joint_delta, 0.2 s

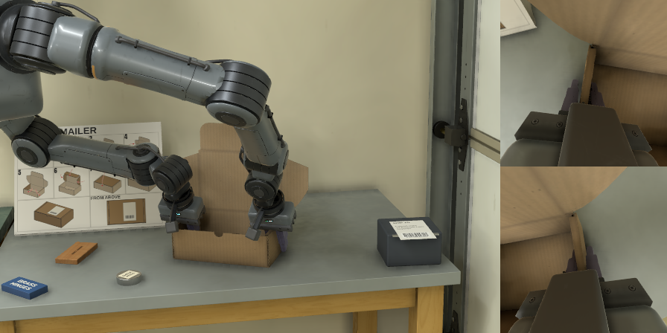R joints 67 50 -106 86 -25 -13 88, 566 -270 843, 43 24 -87, 49 -87 0, 13. L joints 31 -4 -69 71 -17 -94 109, 457 -77 842, 40 28 -87, 47 -88 -7, 22. Torso joints 512. Base. Camera -609 -1456 1471, 65 71 -26, 73 -68 -3

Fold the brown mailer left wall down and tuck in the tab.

R484503495500532500486487 L500498467469509493515496 T498 B500500500
